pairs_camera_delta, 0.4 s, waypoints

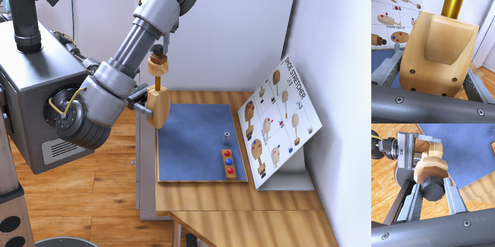R -85 -236 1463, -6 80 60, 96 21 -19, 34. L -92 -56 1596, 77 43 -47, -63 43 -65, 87. Base. Camera 1057, 6 -79 -61

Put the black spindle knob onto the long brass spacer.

R: position x=+0 y=+1 z=+0 rotation rx=+0.1 ry=-1.5 rz=-1.2 grip=+12 | L: position x=+0 y=-1 z=-1 rotation rx=-0.1 ry=+0.1 rz=-0.2 grip=-10 | base forward=+0 left=+0 turn_left=+0.0
